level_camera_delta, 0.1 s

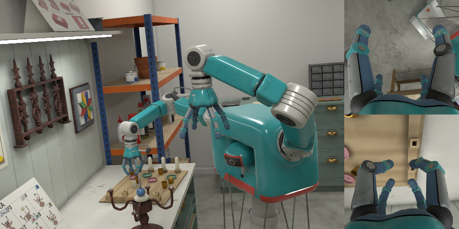R -242 633 1810, 0 100 0, -89 0 -45, 44, tips 0 -28 123, 28 0 123, 0 29 123, -29 0 123. L 72 284 1117, 0 100 0, -40 0 92, 126, tips 0 73 123, 73 0 123, 0 -73 123, -73 0 123. Base. Camera 774, -2 20 98, 100 9 0

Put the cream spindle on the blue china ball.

R490524556500497500501i500500500m500500500r500500500 L500500500 B500500500
